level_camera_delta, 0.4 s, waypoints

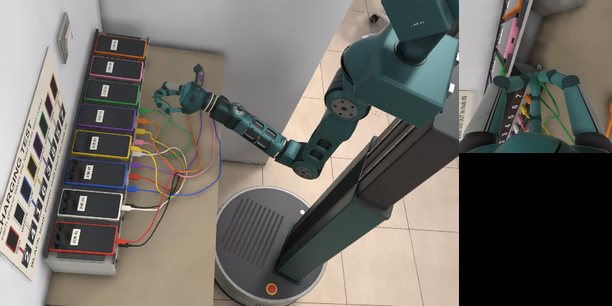R -28 1135 802, -86 43 28, 40 90 -14, 7, tips 0 -8 149, 12 7 151, -12 7 152. Base. Camera 1228, 15 87 47, 99 -17 0

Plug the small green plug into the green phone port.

R486507464502468507493t500500500i493496496m507495496 B500500500
